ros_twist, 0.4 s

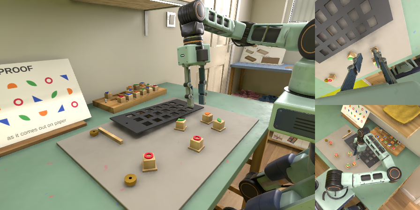R 332 136 91, -18 6 -98, -30 -95 -1, 41. Base. Camera 27 672 301, 63 -69 -36, -74 -67 0

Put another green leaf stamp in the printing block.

twist: {linear: {x: -0.183, y: 0.003, z: -0.028}, angular: {x: -0.01, y: 0.01, z: 0.46}}
gripper: {position: 0.041}
cmd_vel: {linear: {x: 0.000, y: 0.000}, angular: {z: 0.000}}
